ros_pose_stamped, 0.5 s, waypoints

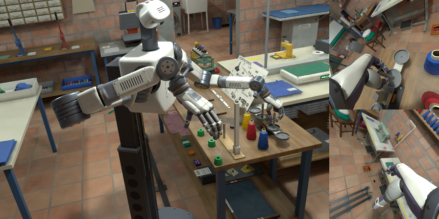R 359 -420 476, 0 -1 -100, 96 -29 0, 96, tips 15 -12 123, 21 106 124, 4 106 125, -13 107 122, -28 104 102. L 597 350 115, 0 -1 -100, -98 18 0, 16, tips 15 -31 124, 24 -62 126, 6 -62 125, -10 -41 61, -22 -40 56. Base. Camera 549 -1262 976, -31 84 -44, 95 30 -10
right_pose: {position: {x: 0.3589, y: -0.4197, z: 0.4756}, orientation: {x: 0.804, y: 0.595, z: -0.002, w: 0.002}}
right_gripper: {position: 0.0960}
right_thumb: {thumb_x: 0.0150, thumb_y: -0.0120, thumb_z: 0.1231}
right_index: {index_x: 0.0211, index_y: 0.1057, index_z: 0.1242}
right_middle: {middle_x: 0.0040, middle_y: 0.1063, middle_z: 0.1253}
right_ring: {ring_x: -0.0125, ring_y: 0.1067, ring_z: 0.1216}
right_little: {little_x: -0.0281, little_y: 0.1044, little_z: 0.1022}
left_pose: {position: {x: 0.5975, y: 0.3504, z: 0.1152}, orientation: {x: 0.641, y: -0.768, z: 0.003, w: 0.002}}
left_gripper: {position: 0.0159}
left_thumb: {thumb_x: 0.0151, thumb_y: -0.0312, thumb_z: 0.1245}
left_index: {index_x: 0.0235, index_y: -0.0623, index_z: 0.1258}
left_middle: {middle_x: 0.0058, middle_y: -0.0619, middle_z: 0.1252}
left_ring: {ring_x: -0.0098, ring_y: -0.0411, ring_z: 0.0612}
left_little: {little_x: -0.0216, little_y: -0.0401, little_z: 0.0562}
base: {forward: 0.0000, left: 0.0000, turn_left: 0.000}

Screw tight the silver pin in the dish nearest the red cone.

right_pose: {position: {x: 0.3589, y: -0.4196, z: 0.4755}, orientation: {x: 0.804, y: 0.595, z: -0.002, w: 0.002}}
right_thumb: {thumb_x: 0.0149, thumb_y: -0.0120, thumb_z: 0.1231}
left_pose: {position: {x: 0.5979, y: 0.3504, z: 0.1150}, orientation: {x: 0.949, y: -0.314, z: 0.002, w: 0.001}}
left_gripper: {position: 0.0154}
left_thumb: {thumb_x: 0.0151, thumb_y: -0.0309, thumb_z: 0.1245}
left_index: {index_x: 0.0235, index_y: -0.0624, index_z: 0.1258}
left_middle: {middle_x: 0.0058, middle_y: -0.0620, middle_z: 0.1252}
left_ring: {ring_x: -0.0097, ring_y: -0.0408, ring_z: 0.0652}
left_little: {little_x: -0.0213, little_y: -0.0389, little_z: 0.0594}
base: {forward: -0.0001, left: 0.0002, turn_left: 0.000}
